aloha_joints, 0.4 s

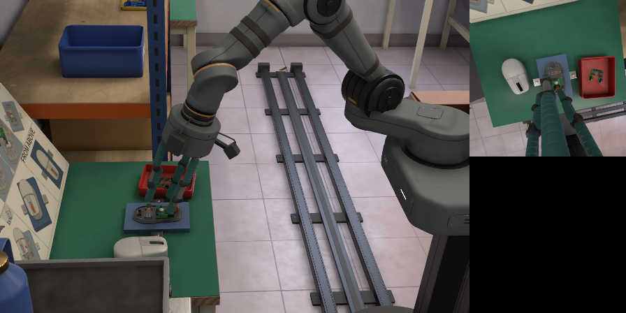R joints 29 -53 31 98 -24 40 -9, 643 72 77, 33 -1 -95, 50 -85 18, 43. Torso joints 667. Camera 610 1131 851, -9 -84 -54, -100 8 4
[0.511, -0.918, 0.535, 1.709, -0.423, 0.705, -0.158, 0.34, 0.667]

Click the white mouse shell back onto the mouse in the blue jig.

[0.381, -0.812, 0.650, 1.476, -0.379, 0.829, -0.328, 0.61, 0.667]
